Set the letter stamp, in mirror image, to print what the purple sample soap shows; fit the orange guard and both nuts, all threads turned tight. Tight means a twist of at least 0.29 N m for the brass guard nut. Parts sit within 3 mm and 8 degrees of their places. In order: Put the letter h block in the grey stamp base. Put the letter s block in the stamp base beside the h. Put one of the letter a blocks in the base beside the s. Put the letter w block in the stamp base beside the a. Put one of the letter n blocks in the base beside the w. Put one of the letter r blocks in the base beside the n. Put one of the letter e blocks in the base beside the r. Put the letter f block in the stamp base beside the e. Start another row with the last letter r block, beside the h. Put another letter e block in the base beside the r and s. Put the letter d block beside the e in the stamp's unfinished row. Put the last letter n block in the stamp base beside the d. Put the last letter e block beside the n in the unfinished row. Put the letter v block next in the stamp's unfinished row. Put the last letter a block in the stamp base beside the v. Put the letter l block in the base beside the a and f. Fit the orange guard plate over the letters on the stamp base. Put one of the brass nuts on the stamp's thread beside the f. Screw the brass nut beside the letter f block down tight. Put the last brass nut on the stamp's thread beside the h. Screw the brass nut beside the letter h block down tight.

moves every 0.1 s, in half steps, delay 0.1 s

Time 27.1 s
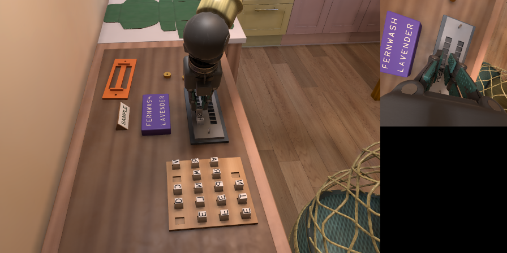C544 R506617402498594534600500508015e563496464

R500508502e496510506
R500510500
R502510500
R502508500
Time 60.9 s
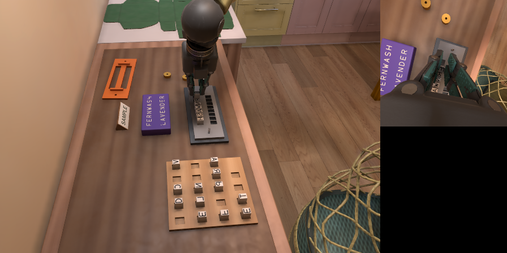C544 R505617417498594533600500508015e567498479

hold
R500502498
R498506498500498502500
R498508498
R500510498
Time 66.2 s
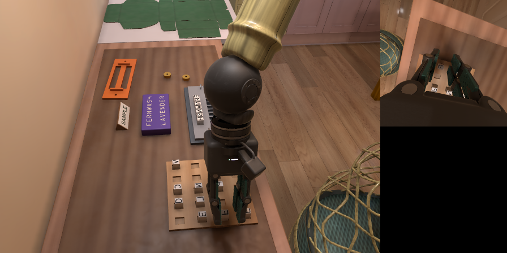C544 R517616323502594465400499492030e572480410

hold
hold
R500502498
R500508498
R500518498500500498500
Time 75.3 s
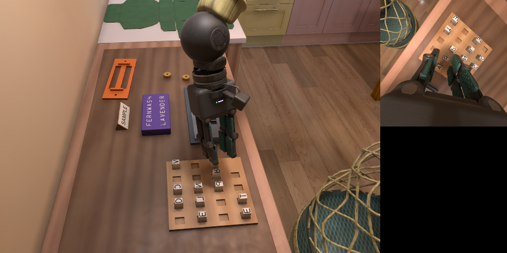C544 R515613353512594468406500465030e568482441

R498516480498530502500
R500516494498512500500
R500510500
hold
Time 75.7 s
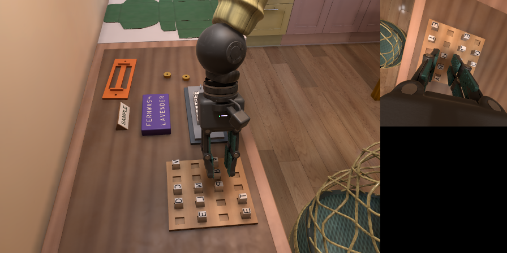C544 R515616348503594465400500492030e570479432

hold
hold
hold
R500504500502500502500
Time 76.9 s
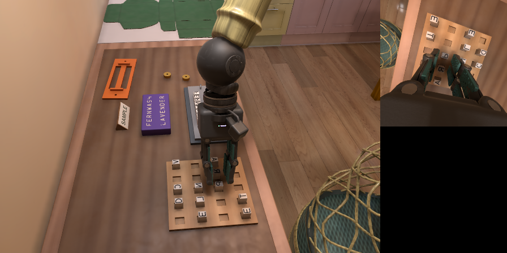C544 R514622347502594466400499492030e569481430

hold
hold
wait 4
R500498500
R500492500
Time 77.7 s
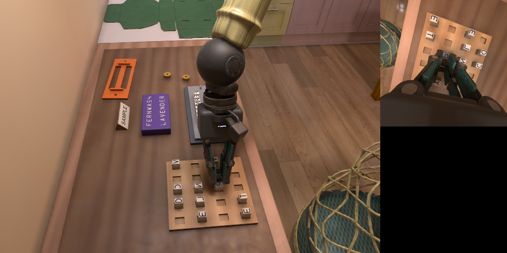C544 R514622347502594466400499492015e569481430

R500484500
R502468500
R502454502500496500500
R502452508500482500500e510488532
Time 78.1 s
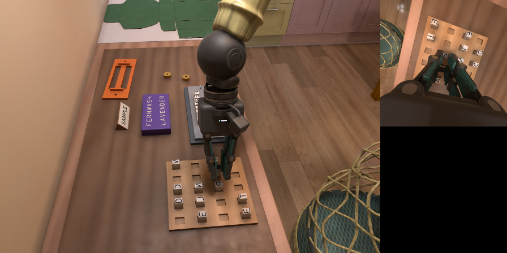C544 R515615348502594466400499491015e571477431

R504466516500464500500e495508552
R506484530500436498500e475536570
R509494542500412498500e463556575
R509500554500398498500e461564569
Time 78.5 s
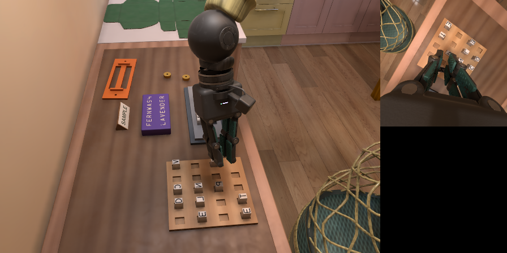C544 R516610354517594470414499449015e568483444

R509500558500390500500e465562554
R507500560502386500500e469554538
R507500562502386500500e476544522
R505502562502386498500e482532512
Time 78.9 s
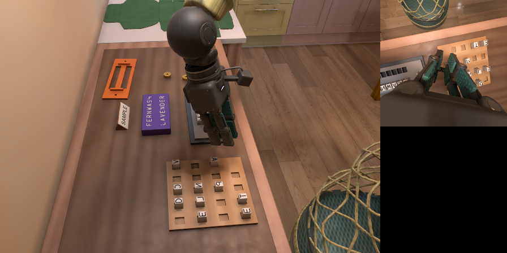C544 R518610367532594492479498402015e561495454

R501500562502386500500e488522506
R497500562502386500500e494514508
R497500562502386500500e500506512
R495500558502386500500e506498518
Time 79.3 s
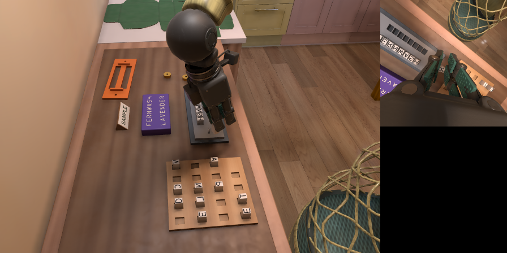C544 R517611380527594519559499419015e560498457

R493500556502386500500e510494526
R491500552502392500500e514492534
R491500546500402500500e515490540
R496502532500426500500e514494534
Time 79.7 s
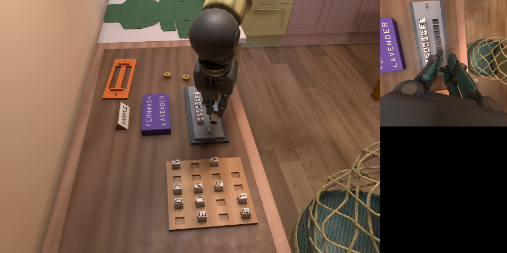C544 R516611390508594532597500477015e562497462

R498506520500454502500e508500524
R498520510500478500500
R498528502500492500500
R500526498
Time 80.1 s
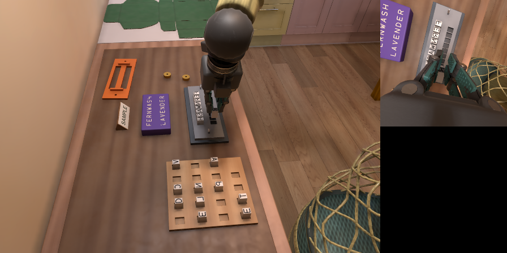C544 R515614394497594533600500508015e563498467

R502516498
hold
hold
hold
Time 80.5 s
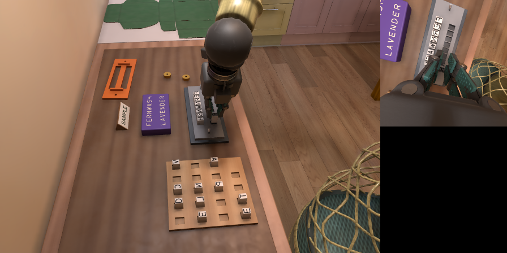C544 R515616394497594533600500508015e562499467

R500500500
hold
R500504502
R500508502
R500510502
R500510500
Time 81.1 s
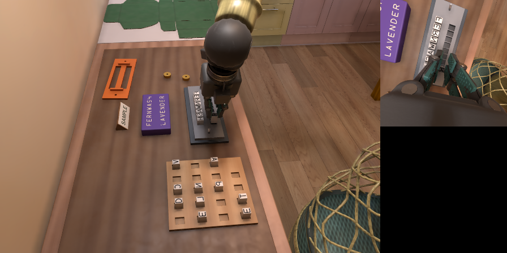C544 R515617395497594533600500508015e562499467

R500510500
R500508500
R500504500e498508504
hold
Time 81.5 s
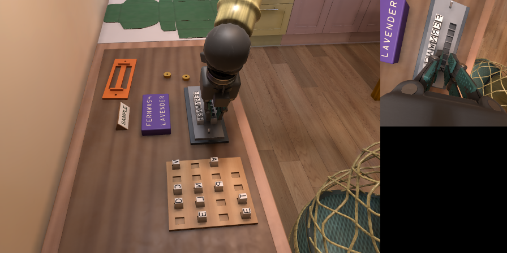C544 R515620395497594533600500508015e561500466

hold
hold
R502500500500500500510
R500500500500500500508
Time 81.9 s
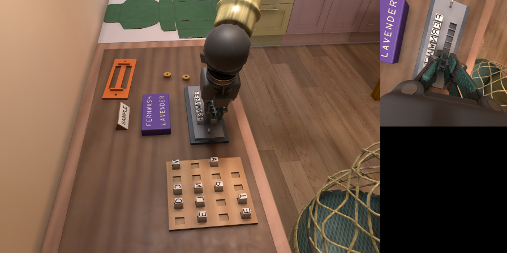C544 R515620395497594533600500508015e561501467

R500500500
hold
hold
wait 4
R500494498
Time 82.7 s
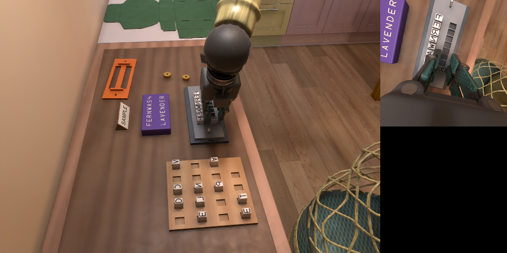C544 R515620395497594533600500508023e561501467

R500488498
R500476500
R502468498500502500507
R504472490500512500500e504488496
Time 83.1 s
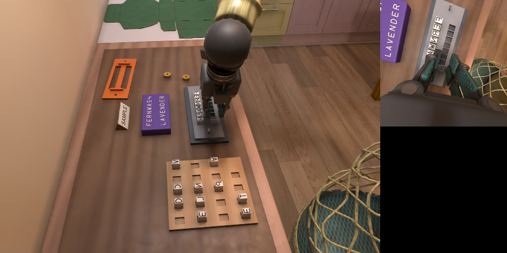C544 R515615395497594533600500507024e563498467

R506482478500528500500e496496484
R513492458500556500500e489502462
R519498438500582500500e483506446
R525500422500598498500e481508442
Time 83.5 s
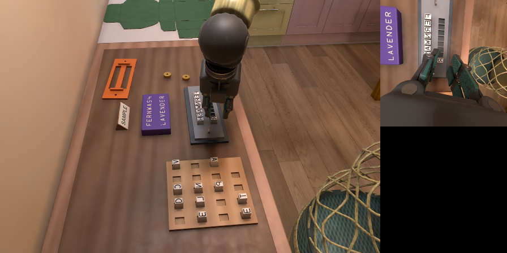C544 R518613386510594531595500468030e561498460

R525500416500608498500e485506446
R523500412500612500500e489504454
R523500408500614500500e495500462
R521500406498614500500e500492468
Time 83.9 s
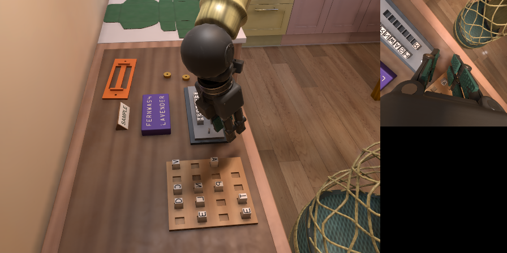C544 R523613368530594514542500409030e558498449

R517500406498614500500e506484472
R513500408498614500500e510474470
R511500408498614500500e518462464
R511500408498614500500e527450452
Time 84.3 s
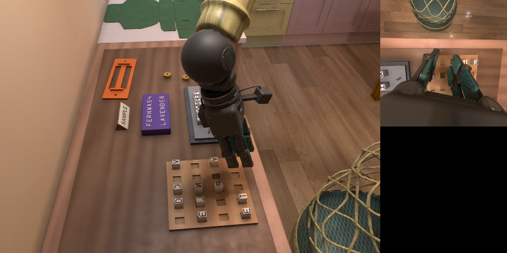C544 R526613350532594490469500405030e560495443

R507500410498612500500e537440437
R505500416498608500500e547434419
R503500424498602502500e555434405
R503504442500580502500e549450411
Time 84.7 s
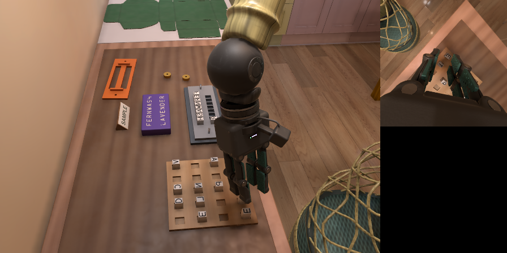C544 R527613329512594468406500465030e570480423

R501510462500556502500
R500516480498530502500
R500514494498512502500
R500510500
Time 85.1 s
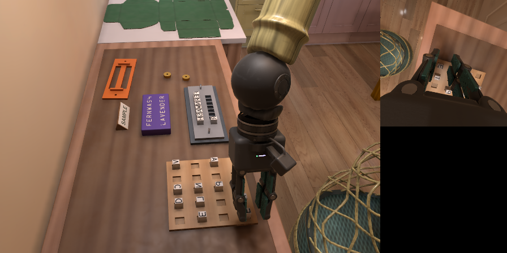C544 R527616324502594465400500492030e575476413

R500504500500500500500
hold
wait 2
R500502500
R502508498
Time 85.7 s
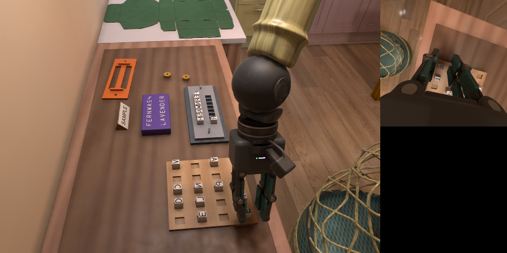C544 R527616324502594465400500492030e574477413

R502518498
R502524498
R500520500
R500512500
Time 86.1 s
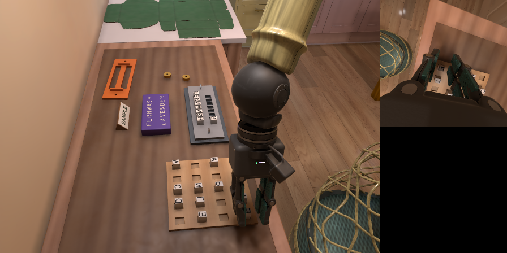C544 R528620323503594465400500492030e573479411

R500506500
R500502500500498500480
hold
hold
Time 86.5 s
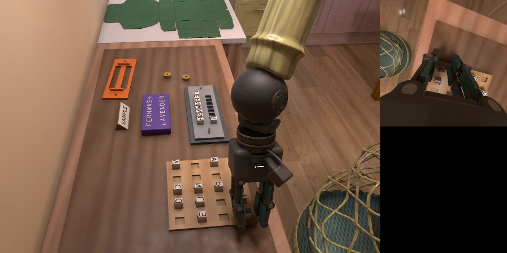C544 R528621323503594465400500491020e572480411

hold
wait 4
R500498500
R500494500
R500484500
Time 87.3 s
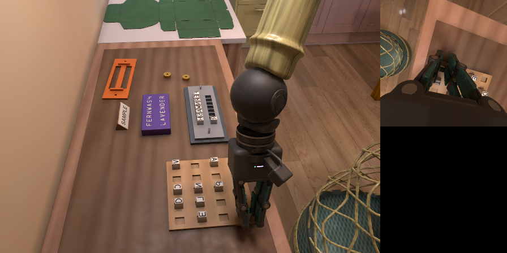C544 R528621323503594465400500491015e572479411

R500468500
R500454504500496500500
R502456514500482500500
R500468528500464500500e481508568
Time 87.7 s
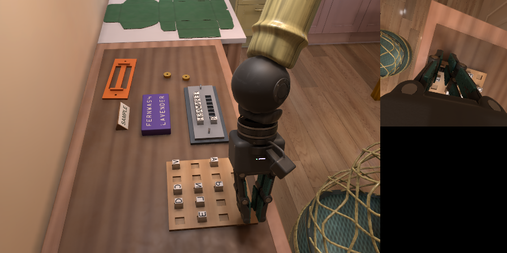C544 R528614324503594465401499488015e575475415

R497484552500436500500e457536595
R495494572500412500500e446558609
R493500586500396498500
R493500592500388498500
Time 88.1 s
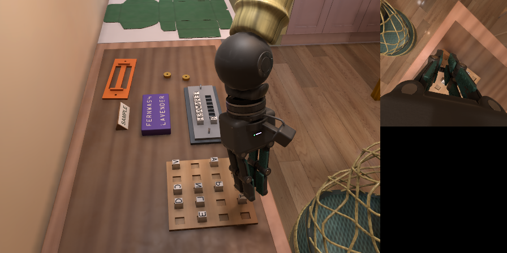C544 R527610334516594470414498448015e568482431

R491500594500386500500
R491500596502386500500e475548550
R489500598502386500500e481540540
R483502598502386500500e490526534
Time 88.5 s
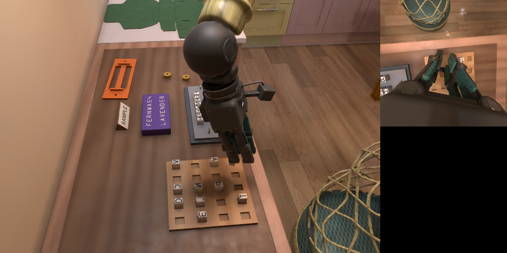C544 R526610354533594491480498402015e560494447

R481502598502386500500e496516530
R479500596502386502500e502508534
R479498594502386502500e507502540
R477498592502386502500e513496548
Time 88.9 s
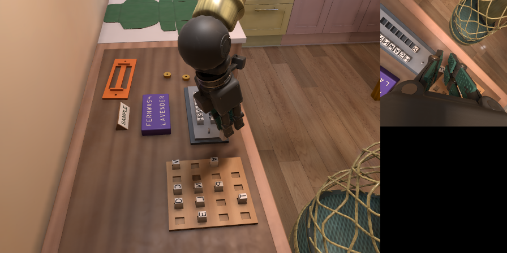C544 R521611378525595521568499427015e560499458

R477500584502392502500e517494554
R477500574502404500500e519494556
R483504556502428500500e517496546
R490508534502452502500e512500532
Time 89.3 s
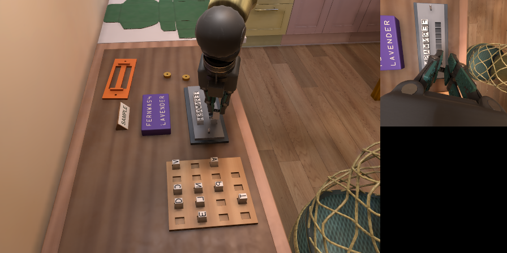C544 R516611395503594533600500492015e564498470

R496518514500476502500
R498526504500492500500
R500526500
R500518498
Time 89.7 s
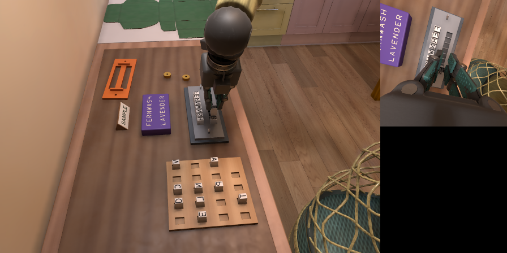C544 R515614398497594533600500508015e564499472

hold
hold
hold
R502502500
R502506502
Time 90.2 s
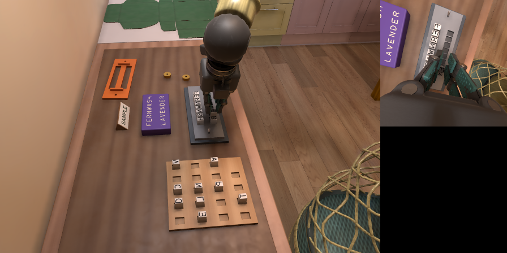C544 R515617398497594533600500508015e563500471

R500508502
R500510500
R500510500
R500510500
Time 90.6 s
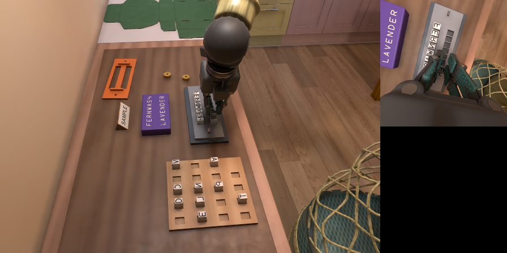C544 R515618399497594533600500508015e562501471

R500508500
hold
hold
R500500500
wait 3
R500500500500500500510
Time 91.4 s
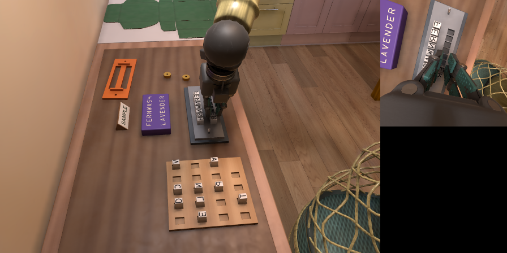C544 R515620399497594533600500508015e562502471

R500500500500500500508
hold
hold
hold
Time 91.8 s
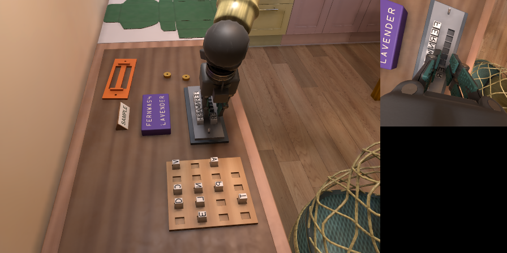C544 R515620399497594533600500508023e562502471

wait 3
R500498498
R500494498
R502484500
R502472500
R500468496500506500507
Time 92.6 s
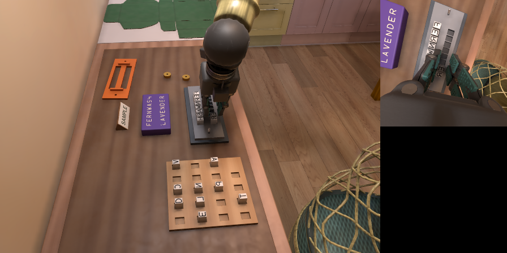C544 R515617399497594533600500508023e563499471

R498476488500518500500e500494490
R494486474500536500500e490502474
R493496454500564498500e479512452
R489498436500588498500e473518438
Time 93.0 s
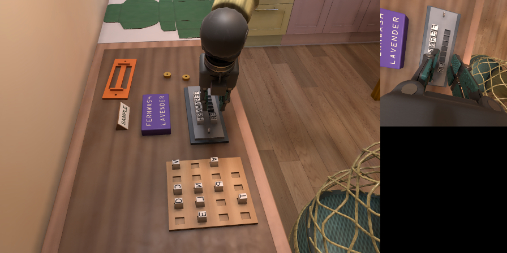C544 R514613395504594533599500488030e562499465

R485500422500602500500e471522434
R483500416500608500500e475520440
R483500414500612500500e479520448
R481502412500614500500e485516456
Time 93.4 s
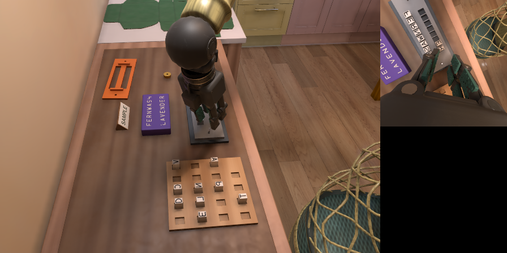C544 R511613378526594521563499422030e556503452

R479502410500612500500e491510462
R475500410500612500500e496500466
R473500410498614502500e500490468
R469500412498614502500e506480468
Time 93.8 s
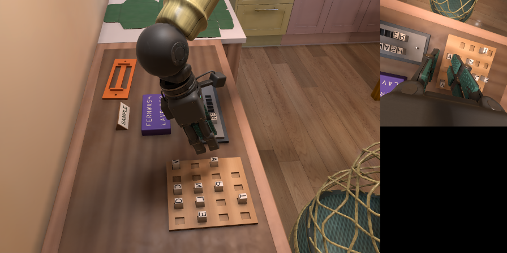C544 R507613361534594498494500400030e555505445

R467500414498614502500e513470460
R467500416498612502500e517462446
R467500420500608502500e525454434
R469502432500596502500
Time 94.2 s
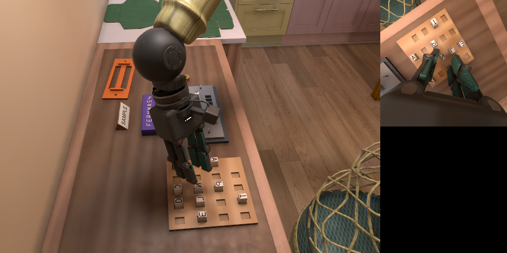C544 R499613339519594471416500446030e558497431

R475506450498574502500
R482512468498548502500
R492516486498524502500
R498514498500508502500
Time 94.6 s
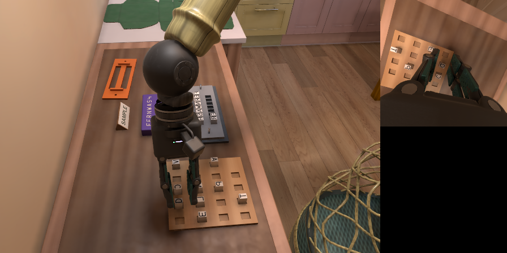C544 R494615329503594465400500491030e561492420

R500508500
hold
hold
R500500502
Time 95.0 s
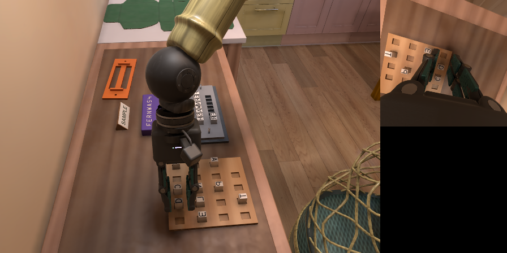C544 R494616329502594465400500493030e561493419

hold
hold
R502504500
R500508500
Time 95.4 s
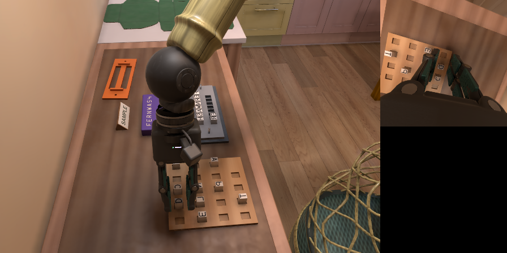C544 R494616329502594465400500492030e561493419

R500518500
R500524500
R500522500
R500514500
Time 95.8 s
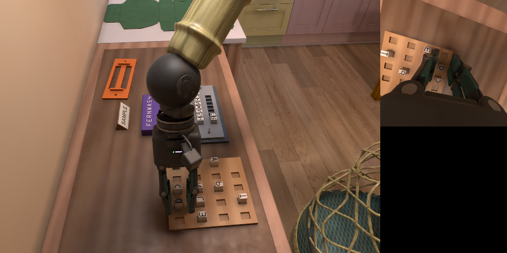C544 R494620329502594465400500492030e560495418

hold
R502502498500500500480
hold
hold
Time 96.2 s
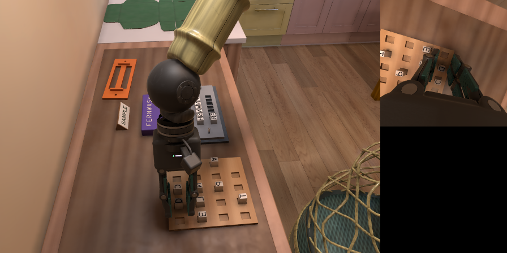C544 R494622329502594465400500492030e560495418

hold
hold
hold
hold
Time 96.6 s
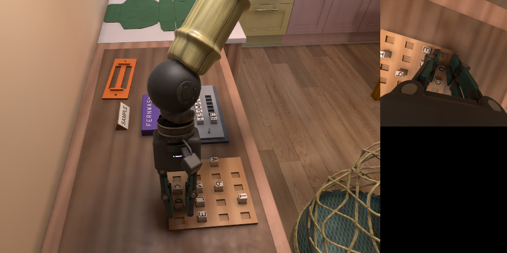C544 R494622329502594465400500492015e560495418

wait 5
R500498500
R500492500
R500484500
R500468502500498500500e506486512
